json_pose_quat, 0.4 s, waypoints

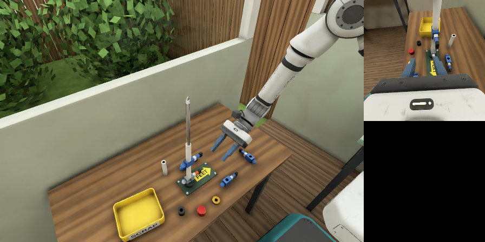R 494 303 164, -7 82 -57, 100 8 0, 46. Camera 174 643 751, 64 -37 -68, -52 -85 -3
{"arm": {"position": [0.494, 0.303, 0.164], "rotation": [0.340, -0.602, -0.651, -0.312], "gripper": 0.046}}

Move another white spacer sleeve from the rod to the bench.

{"arm": {"position": [0.527, 0.377, 0.234], "rotation": [0.339, -0.606, -0.648, -0.314]}}
